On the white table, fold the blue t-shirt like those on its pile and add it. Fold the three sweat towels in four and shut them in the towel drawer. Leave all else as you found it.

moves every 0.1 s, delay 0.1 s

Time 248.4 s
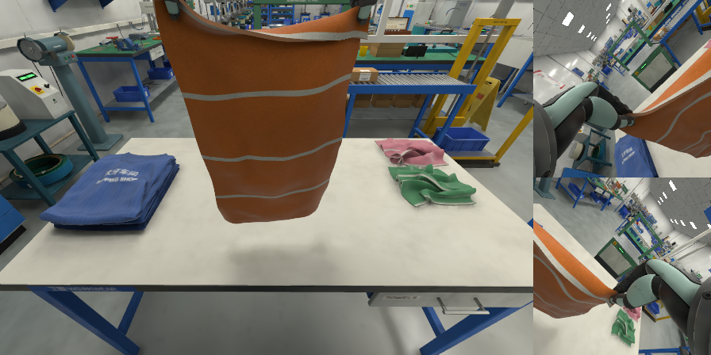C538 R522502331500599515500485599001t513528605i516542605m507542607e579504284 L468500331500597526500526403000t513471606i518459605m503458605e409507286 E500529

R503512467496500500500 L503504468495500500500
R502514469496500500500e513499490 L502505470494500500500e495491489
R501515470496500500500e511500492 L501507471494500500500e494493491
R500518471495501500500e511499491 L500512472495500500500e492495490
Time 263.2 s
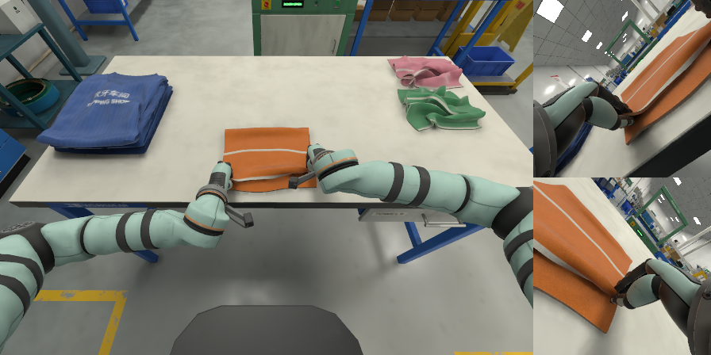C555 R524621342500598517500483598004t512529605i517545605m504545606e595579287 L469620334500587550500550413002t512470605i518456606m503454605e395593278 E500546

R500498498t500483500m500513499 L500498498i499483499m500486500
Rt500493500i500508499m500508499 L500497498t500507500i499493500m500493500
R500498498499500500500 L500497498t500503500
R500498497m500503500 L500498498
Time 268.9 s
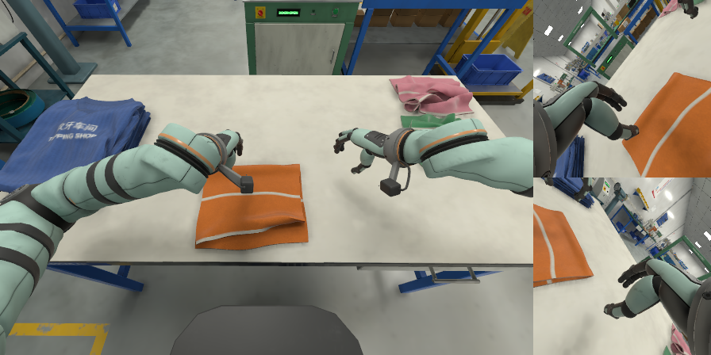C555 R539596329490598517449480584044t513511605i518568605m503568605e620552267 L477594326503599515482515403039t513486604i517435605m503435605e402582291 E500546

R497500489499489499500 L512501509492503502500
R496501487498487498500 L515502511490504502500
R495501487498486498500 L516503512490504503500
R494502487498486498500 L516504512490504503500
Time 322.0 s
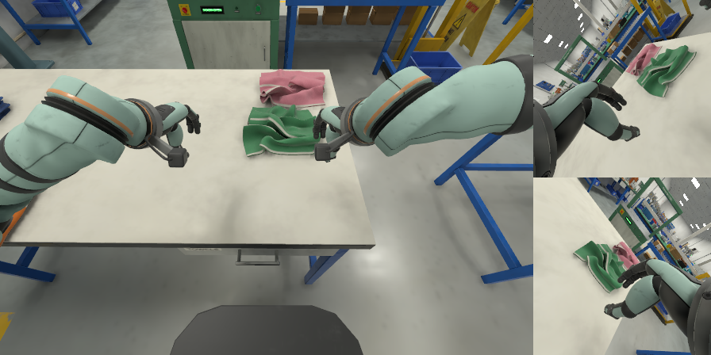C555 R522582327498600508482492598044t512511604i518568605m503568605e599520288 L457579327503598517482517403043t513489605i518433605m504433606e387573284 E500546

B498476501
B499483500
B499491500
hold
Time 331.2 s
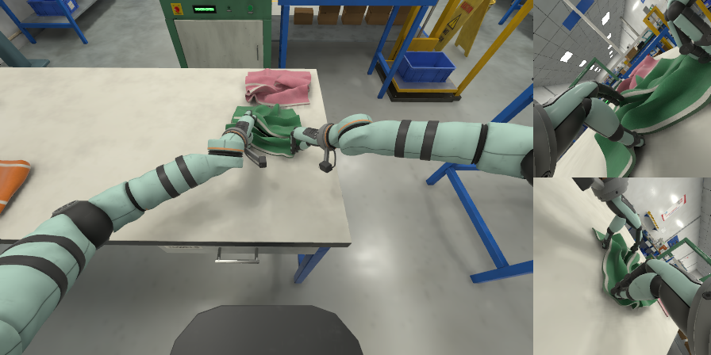C555 R514622359481597517428474565000t511540604i520539605m503542606e593556296 L482618372509587549485550415070t513502604i518420605m504420606e413593288 E500546

R499489498501503501500t503486500i500517501m500514500
R497491494502505502500t501488500i499512499
R497492493504506503500m501503500
R497493493504507504500
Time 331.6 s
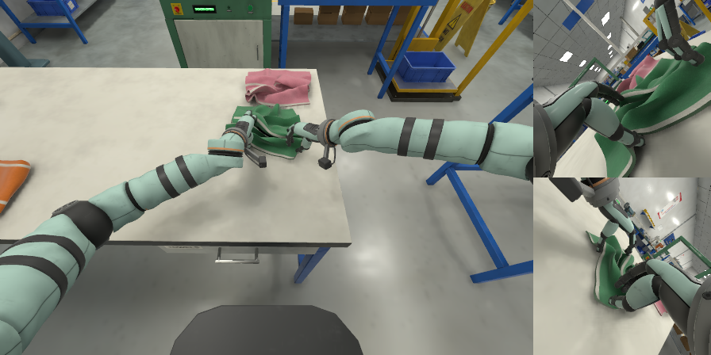C555 R514618358481596519432473568020t513524605i518556606m503558605e595558294 L483618372509587549485550415070t513502605i518420605m504420606e413593288 E500546

R497495493504507504500
R496498494504507503500 Lt500501499
R495499494504507502500
R494499494504506503500
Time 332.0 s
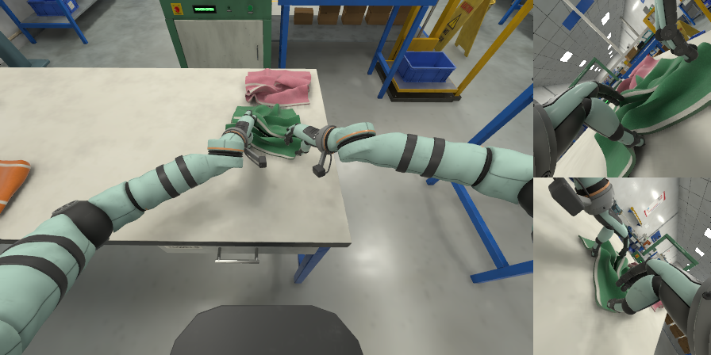C555 R512616356478594527441465573026t513520605i518559606m503559606e598568290 L482618372509587549485550415070t513502605i518420605m504420606e413593288 E500546

R494500494504506503500
R493501494504507502500
R493501495504507502500
R493501496504507503500 Lt500500501
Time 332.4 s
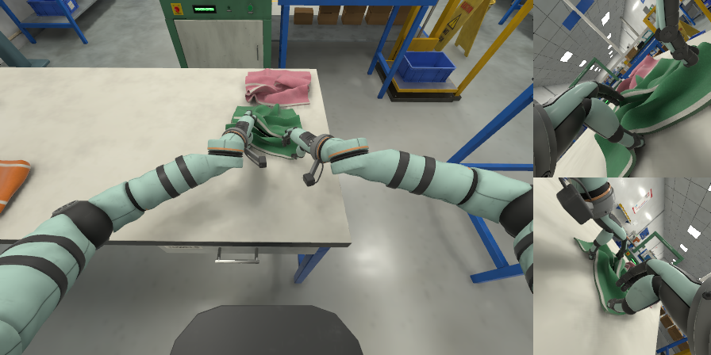C555 R510617354478591535450459576026t513520605i518559606m503559606e597578287 L482618372509587549485550415070t513503604i518420605m504420606e413593288 E500546

R493502498505507503500e490519495
R494505499504506502500e489517496
R495507500503505501500
R496508502503504501500
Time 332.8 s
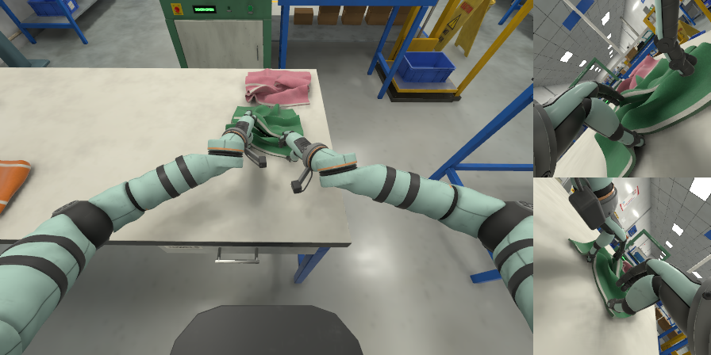C555 R507618354478588542460452578026t513520605i518559606m503559606e593586284 L483618372509587549485550415070t513502605i518420605m504420606e413593288 E500546

R497506501
R498502500501501500500
hold
hold
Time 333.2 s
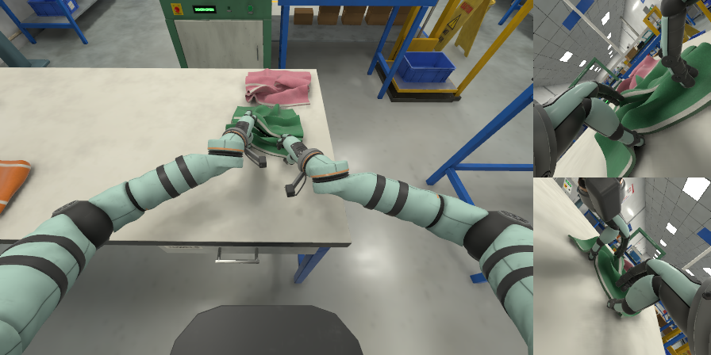C555 R506621355479587546464450579026t513520605i518559606m503559606e590591283 L483618372509587549485550415070t513502605i518420605m504420606e413593289 E500546

R500497498t500499500 L500500499t500500499i500502500m500502500
R500496496t500494500i500506500m500506500 L499500498t500497500i500505500m500504500
R501496496t500488500i500512500m500512500 L499501497t500496500
R500496496 L499501497t500495500i500505500m500505500e498499501
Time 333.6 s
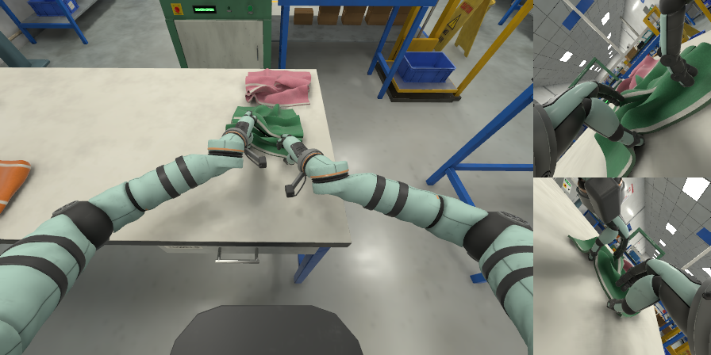C555 R506620354479586546464450579031t513518605i518561606m503562606e591591282 L482619371509587549485550415066t513501605i518423605m504422606e412593288 E500546

R500497496 L499501498i500505500m500505500
R501497497 L499501498t500496500i500505500m500505500
R500496497 Lt500496500i500505500m500505500
R500496496 L499500498t500495500i500505500m500505500
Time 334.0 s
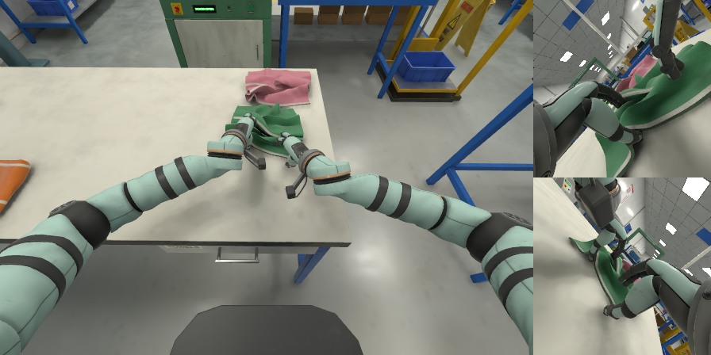C556 R506619353479587546464450579049t513509605i518570606m503571606e591591282 L482619370509587549485550415055t513495605i518429605m504428606e412593288 E500546

R501496495 L499500497i500505500m500505500
R501497495 L499500497t500496500i500505500m500505500
R501497494 L500500497t499496500i500505500m500505500
R501497493 L500500497t499496500i500505500m500506500
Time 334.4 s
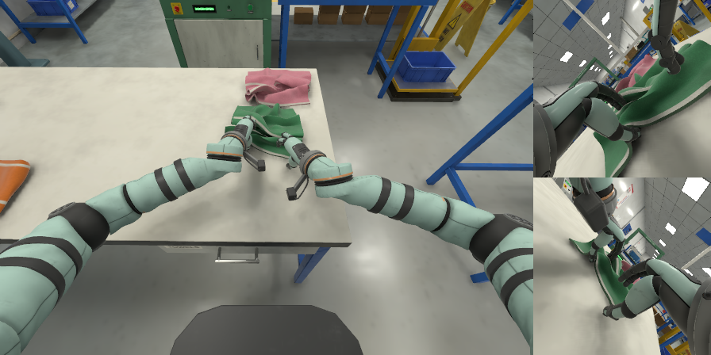C556 R506619351479587546464450579050t513508605i518570606m503571606e592591281 L482620370509587549485550415045t513491605i518434605m504433606e411593287 E500546

R502498494 L499500497t500496500i500505500m500506500
R501498494 L499500497t500496500i500505500m500506500
R501498493 L499500497t500496500i500505500m500506500
R501498494 Lt500496500i500505500m500506500
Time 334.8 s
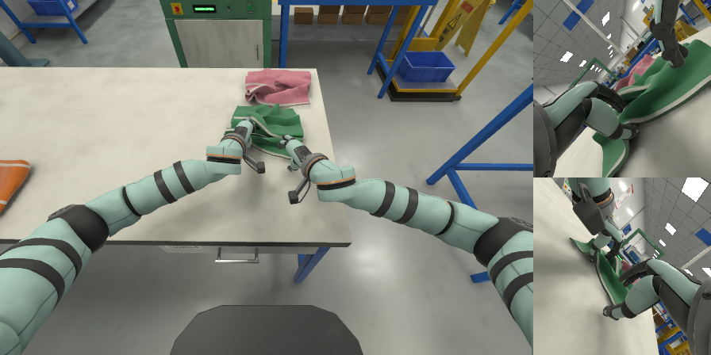C556 R507618348479586546464450578050t513508605i518570606m503571606e593591280 L482620369509587549485550415034t513486604i518440605m504440606e411594287 E500546

R501498496 L499500498t500496500i500505500m500506500
L499500497t500495500i500505500m500506500
L499500497t500495500i500505500m500506500
L499500497t500495500i500506500m500506500
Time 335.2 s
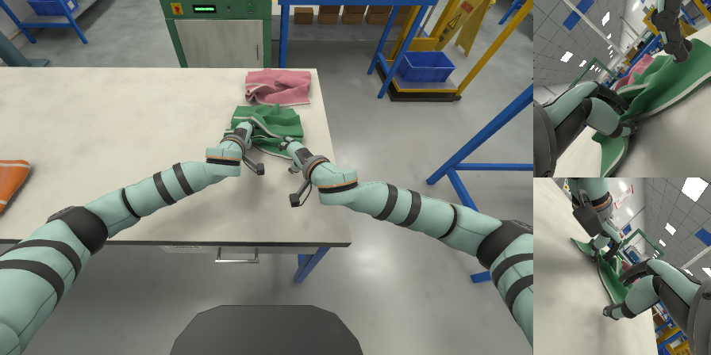C556 R508618347479586546464450578050t513508605i518570606m503571606e594592279 L481621368509587549485550415023t513481604i518445606m504446606e410594286 E500546

L500500497t500495500i500506500m500506499
L500500497t500495500i500506500m500507499
L499500496t500495500i500507499m500506499
L499500496t500494499i500508499m500506499
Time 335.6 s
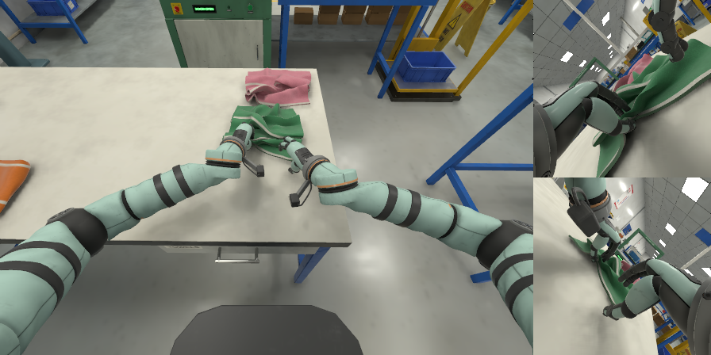C556 R508618347479586546464450579050t513508605i518570606m503571606e594592279 L481621367509587549485550415013t513477605i518450606m504452606e410595286 E500546

L499500497t500496500i500508499m500507499
Lt500499499i499508498m500502499
Lt501491498m500504498
Lt501484496i498511496m500507497
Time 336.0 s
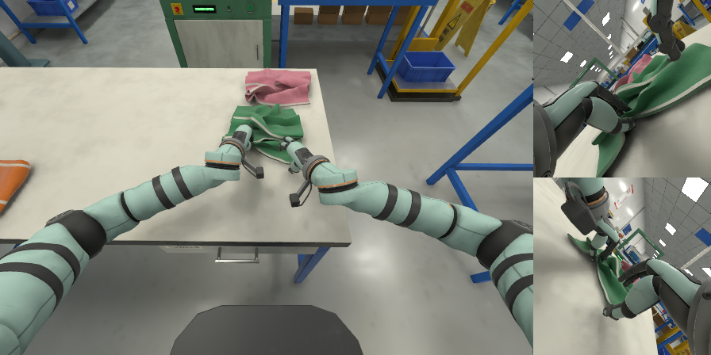C555 R508618347479586546464450579050t513508605i518570606m503571606e594592279 L481621366509586550485550415009t513476605i519454607m504455607e410595285 E500546

Lt502479494i498514494m500509496
hold
Lt502480493i499515494
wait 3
L499497499499501500500
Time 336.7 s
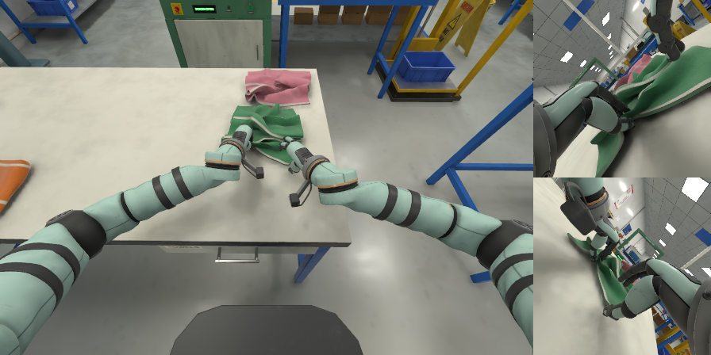C555 R508618347479586546464450579050t513508605i518570606m503571606e594592279 L481621366509586550485550415007t511474605i517455606m502455606e410596285 E500546

L499494498498502500500
L499490498497503500500t503480493
L499486497497504501500m502508496
L499483496496504501500
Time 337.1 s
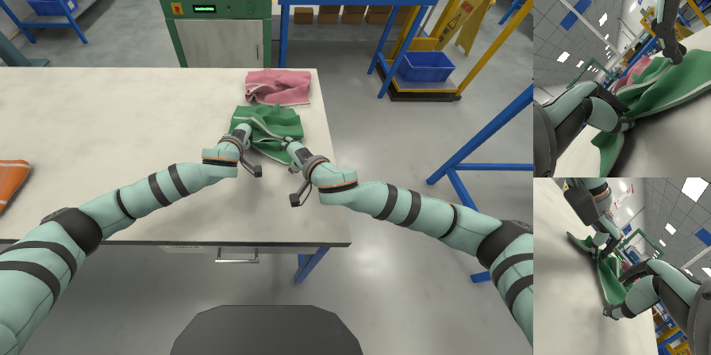C556 R508618347479587546464450579050t513508605i518570606m503571606e594591279 L481619365510588547482548414006t512474605i517455606m502456606e408594286 E500546

L499482496495504501500
L499482496496506501500m500508496e491481509
L498482496496507501500
L498482496496507501500
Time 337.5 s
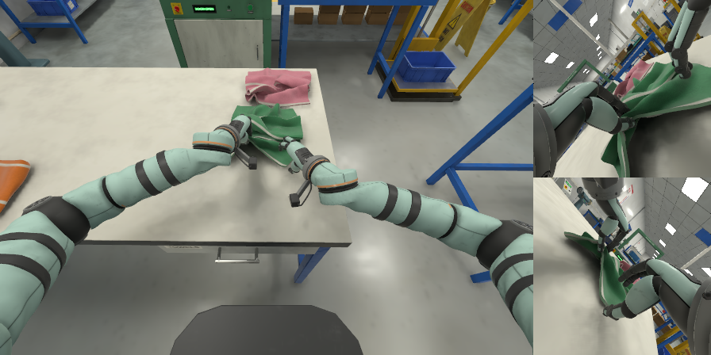C556 R508618347479586546464450579050t513508605i518570606m503571606e594591279 L481613364512590541475543413006t513475605i517455606m504457606e404587289 E500546

L498482496496507501500
L499483496497507501500
L499485496497506501500
L499488497498505501500t501479493
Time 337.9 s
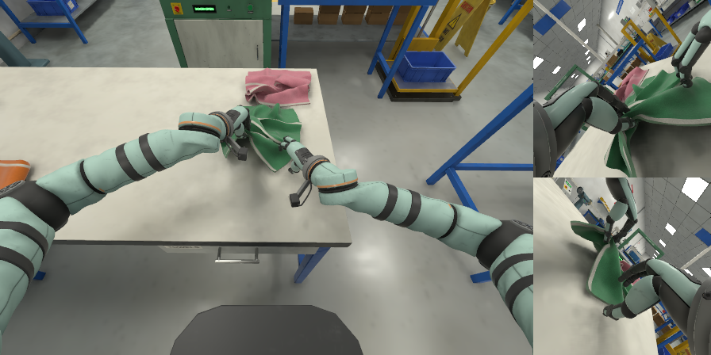C556 R508618347479586546464450579050t513508605i518570606m503571606e594592279 L480606362514593535465538414006t513475605i517455606m503457606e400580291 E500546

L499491498498503501500
L499494499
L500497499500501500500
hold
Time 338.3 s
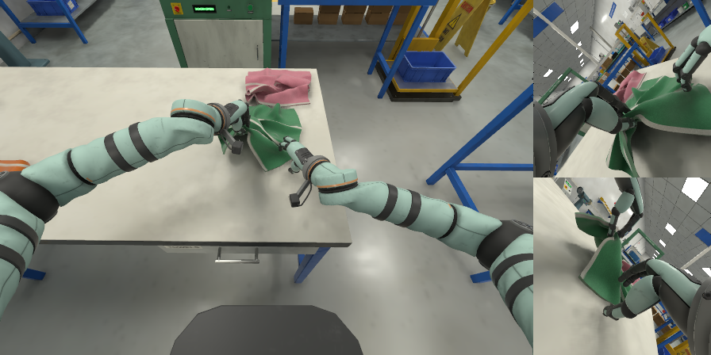C556 R508618347479587546464450579050t513508605i518570606m503571606e594592279 L480602362515594531460535415006t513475605i517456606m503457606e399576292 E500546

hold
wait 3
R499498497 L497498498
R498496494500501500500 L493498496500499500500
R497495491 L490499494500498500500
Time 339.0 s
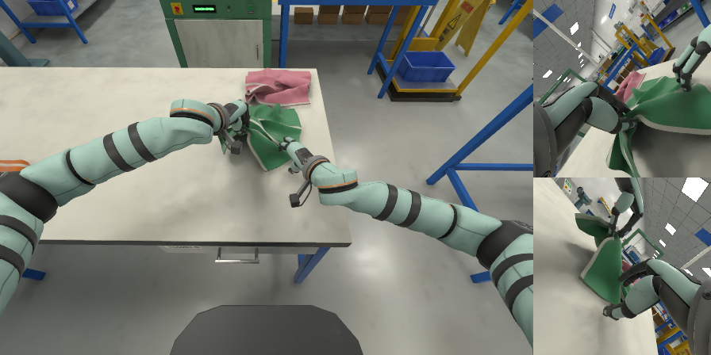C556 R508618347479587546464450579050t513508605i518570606m503571606e594592279 L479602361515594532460535415006t513475605i517456606m503457606e398576292 E500546

R496495488500502500500e498502499 L488499493
R495495488 L485498493500498500500
R493495488500502500500 L484499492499497500500
R493496490500503500500 L484499492
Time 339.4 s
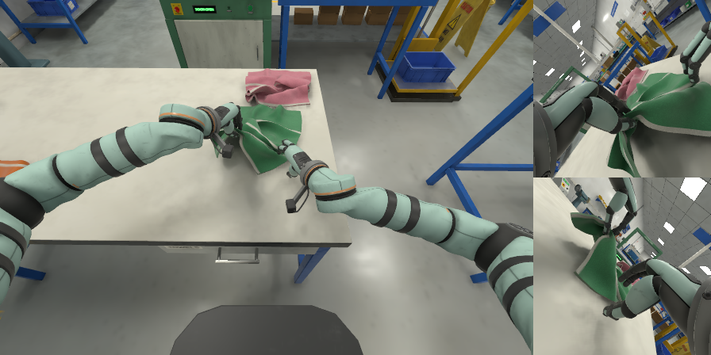C555 R506616342480587546466450579050t513508605i518570606m503571606e593593278 L474602359514594532462535414006t513475605i517456606m503457606e394576289 E500546

R492496493 L483498492500498500500
R491498494500502500500 L483499491500497500500
R491499495500502500500 L484499491500496501500
R490499496500502500500 L484498492500496501500e489496492
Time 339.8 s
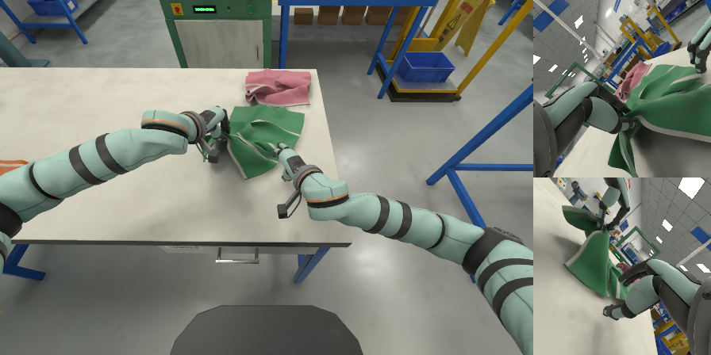C555 R503616339482587547469450581050t513508605i518570606m503571606e589597277 L466602356513594532466535413006t513475605i517456606m503457606e388575284 E500546

R489499496500502500500 L484498492500496500500e489495492
R488499496500502500500 L484499492500497500500
R487500497500502500500 L484499492500497500500
R487500497500502500500 L486499492499497500500
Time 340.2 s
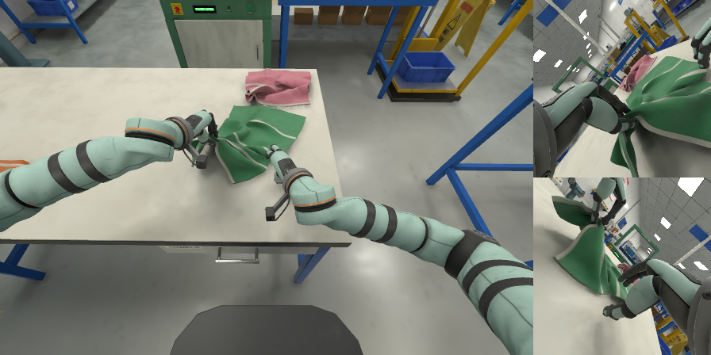C555 R498616338483587547471450582050t513508605i518570606m503571606e583601278 L459602353511594533471535411006t513475605i517456606m503457606e383574280 E500546

R488500498 L488498493499497500500
R491500499501501500500 L491498494500497500500
R494500499e493500503 L493499496t502478493
R497500499500501500500e497499503 L497499497
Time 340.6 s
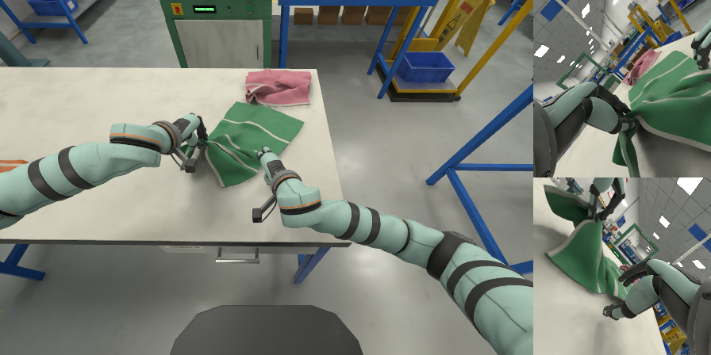C555 R492616338485586548473450582050t513508605i518570606m503571606e577603278 L453602350510594533475535410006t512475605i517456606m503457606e379573276 E500546

R500499499
Li499514494
hold
hold
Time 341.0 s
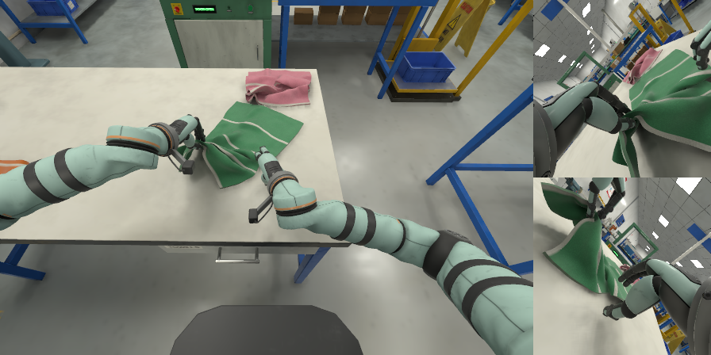C555 R492617337485587548474450582050t513508605i518570606m503571606e576603279 L452603349510594533475535410006t512475605i516456606m503457606e378572275 E500546

hold
R502498499
hold
hold
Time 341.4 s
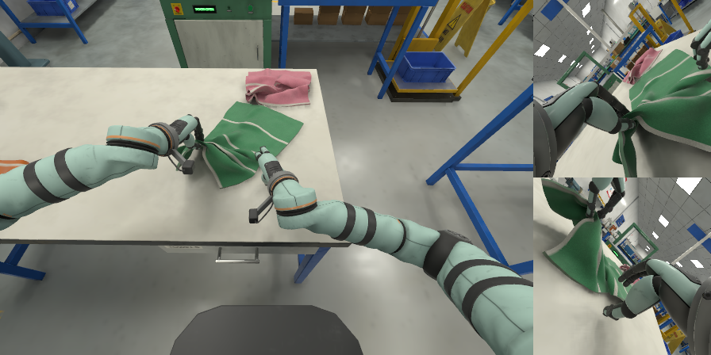C555 R492617337485587548474450582050t513508605i518570606m503571606e576603279 L452603349510594533475535410006t511475605i514456606m503457606e378572275 E500546

hold
hold
hold
hold
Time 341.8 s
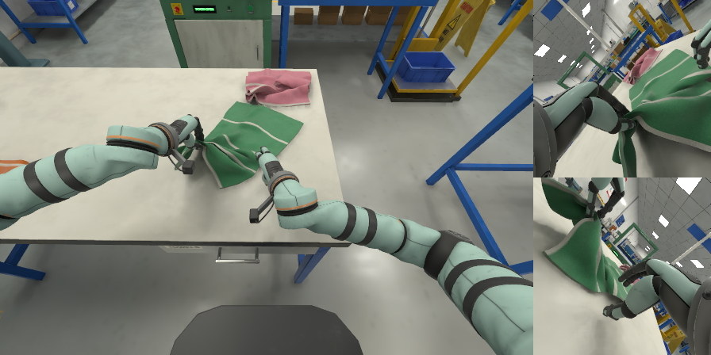C555 R492617337485587548474450582050t513508605i518570606m503571606e576603279 L452603349510594533475535410006t511475605i514456606m503457606e378572275 E500546

hold
R498495497500502500500
R495490495499504500500
R492487493499505500500 L500498499
R489485493499507500500
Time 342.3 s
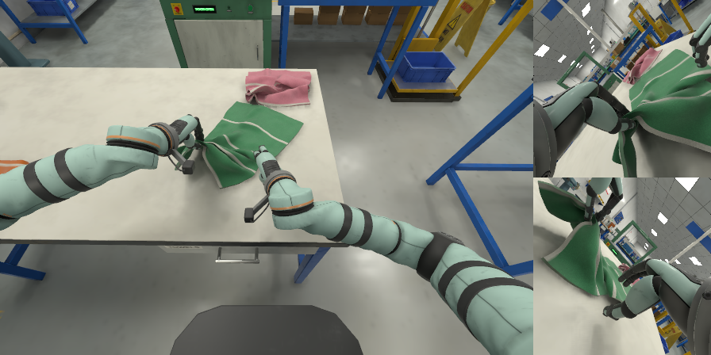C555 R490614336487587547477451584050t513508605i518570606m503571606e573605278 L452603349510594533475535410006t511475605i514456606m503457606e378572275 E500546

R486486494498509500500
R483489495498510500500
R481494498499512499500e459505498
R481498501499513499500
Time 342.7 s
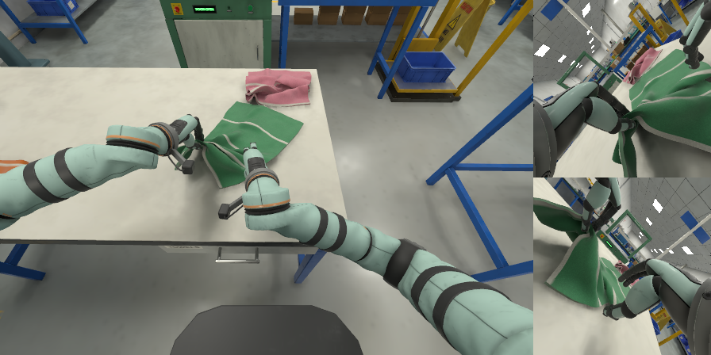C555 R484610334494588546489453588050t513508605i518570606m503571606e559609276 L452602349510594533475535410006t511475605i514456606m503457606e378572275 E500546

R480499503499513500500
R480501504499513500500
R483502504499512500500e467492501
R486504504499510501500e477489506
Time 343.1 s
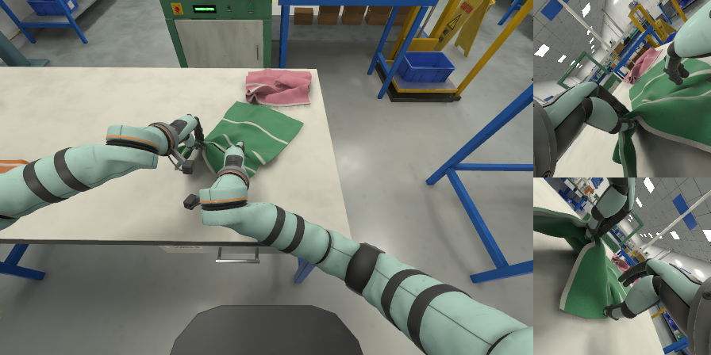C555 R475611336504590544507455589050t513508605i518570606m503571606e541609274 L452602349510594533475535410006t511475605i514456606m503457606e378572275 E500546

R490509504500507500500e488490509
R494512503500504500500e496491510
R497512502e501494508
R499509501e502495506
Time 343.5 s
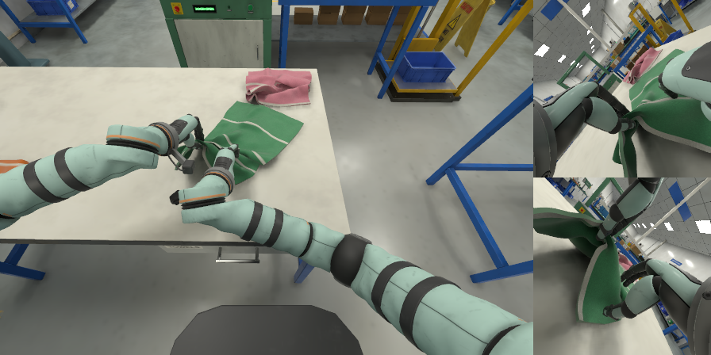C556 R471615338508590543515456588050t513508605i518570606m503571606e534605277 L452602349510594533475535410006t511475605i514456606m503457606e379572275 E500546

R501504501500501500500
hold
hold
hold
R501499499
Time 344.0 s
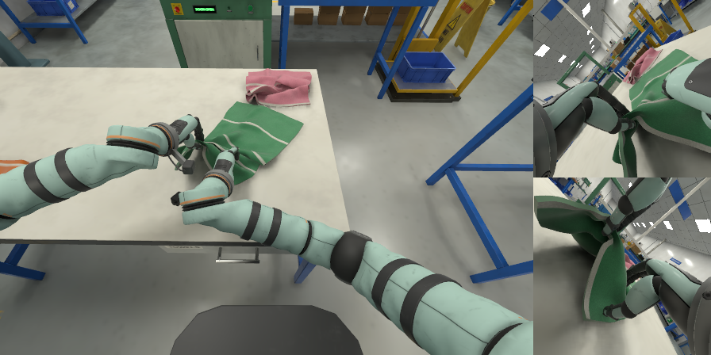C555 R471618339508590543516456588050t513508605i518570606m503571606e534604279 L452603349510594533475535410006t511475605i514456606m503457606e378572275 E500546

R501501499
R500502499e503497506
R500503499e504495508
R501503499e503496505
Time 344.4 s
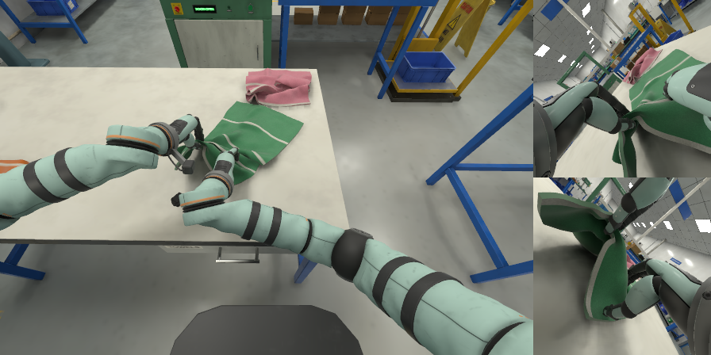C556 R471619339508590543516456588050t513508605i518570606m503571606e535603279 L452602349510594533475535410006t511475605i514456606m503457606e378572275 E500546

hold
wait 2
Rt500498500
hold
R503500501500499500500
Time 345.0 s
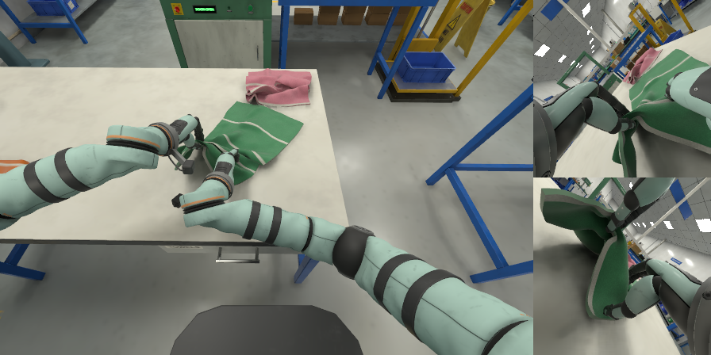C555 R471620339508590543516456588049t513509605i518570606m503571606e535603281 L452603349510594533475535410006t511475605i514456606m503457606e378572275 E500546

R504500502500497500500t500498499 L501499499500499500500
R506499504500495500500
R508500507501494500500 L501500498500498500500
R509499508501492500500t499498500 L500500498
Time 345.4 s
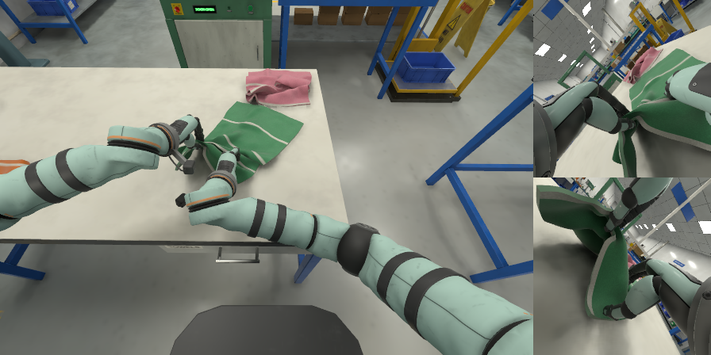C555 R472620340506590543512456589050t513508604i518570606m503571606e538602282 L452603350509594533476535409006t511475605i514456606m503457606e379573276 E500546

R509499509500491501500 L500500498500498500500
R508499510500491501500 L500501498
R508499510500491500500 L500501498500498501500
R507499510500491500500 L500500498
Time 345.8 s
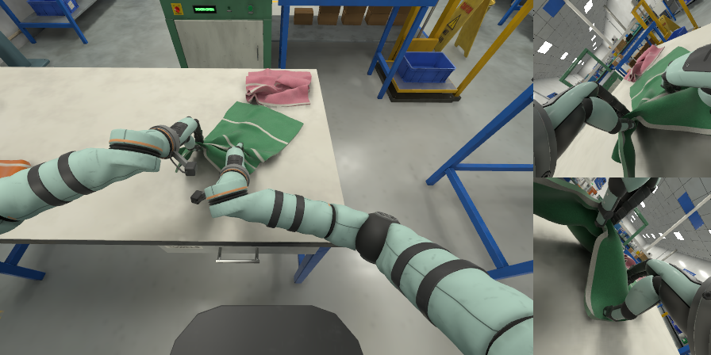C555 R475620344500590544501456590051t513508604i518570606m503571606e547600287 L452604349509594533478535409006t511475605i514456606m503457606e379574275 E500546

R506500511500491500500e518485514 L500500498500498500500
R504499511500491500500 L500501497
R504499512500491500500t499499501 L500501497500499500500
R504499512501490501500 L499501498500499500500
